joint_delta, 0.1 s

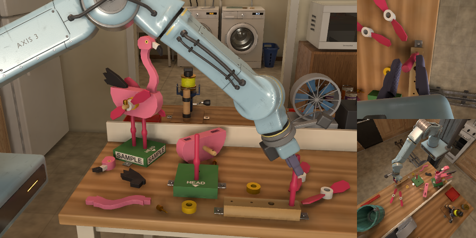R joints -22 58 -15 74 27 25 148, 766 178 129, 48 13 -87, 26 -97 0, 27. Torso joints 579. Base. Camera 596 -534 518, -11 92 -37, 99 11 -1

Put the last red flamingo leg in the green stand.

R496509497492502500505490 B500500500
